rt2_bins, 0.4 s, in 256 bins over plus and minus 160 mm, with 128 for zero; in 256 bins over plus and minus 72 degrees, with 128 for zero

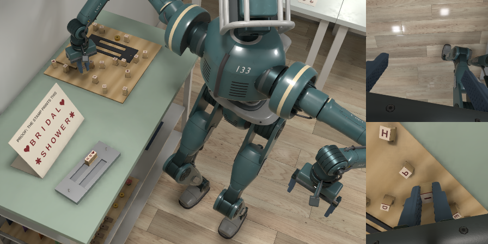R 230 -584 92, 1 -1 -100, 95 -30 1, 17. L 296 433 302, 0 0 -100, 0 -100 0, 110. Base. Camera 1044 499 1456, -50 -35 -79, -63 78 5

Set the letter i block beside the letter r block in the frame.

0 178 197 132 125 127 99 255 128 128 128 128 128 128 0 128 128 128
